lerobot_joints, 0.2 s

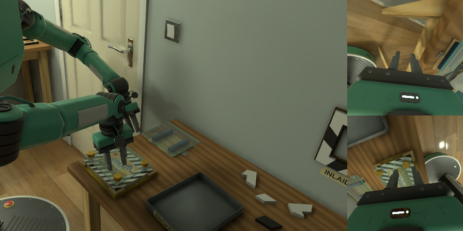R joints 90 37 -108 109 -102 71 128, 549 -135 908, 11 1 -99, -79 -61 -10, 38. L joints 27 58 -56 110 -134 50 -73, 540 273 774, 43 -28 -86, 72 -47 51, 30. Torso joints 668. Base. Camera 713 -883 1529, 0 87 -49, 99 6 10
{"right_j1.pos": 90.2, "right_j2.pos": 36.6, "right_j3.pos": -107.6, "right_j4.pos": 109.4, "right_j5.pos": -102.1, "right_j6.pos": 71.0, "right_j7.pos": 128.0, "right_grip.pos": 34, "left_j1.pos": 27.5, "left_j2.pos": 57.7, "left_j3.pos": -56.0, "left_j4.pos": 110.4, "left_j5.pos": -134.3, "left_j6.pos": 50.3, "left_j7.pos": -73.2, "left_grip.pos": 27, "t1.pos": 668.5, "forward.pos": 0.0, "left.pos": 0.0, "turn_left.pos": 0.0}

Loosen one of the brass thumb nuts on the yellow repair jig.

{"right_j1.pos": 88.8, "right_j2.pos": 35.5, "right_j3.pos": -106.7, "right_j4.pos": 105.9, "right_j5.pos": -98.3, "right_j6.pos": 72.4, "right_j7.pos": 148.6, "right_grip.pos": 34, "left_j1.pos": 27.6, "left_j2.pos": 57.8, "left_j3.pos": -55.9, "left_j4.pos": 110.6, "left_j5.pos": -134.1, "left_j6.pos": 50.5, "left_j7.pos": -73.1, "left_grip.pos": 27, "t1.pos": 666.3, "forward.pos": 0.1, "left.pos": 0.0, "turn_left.pos": 0.0}
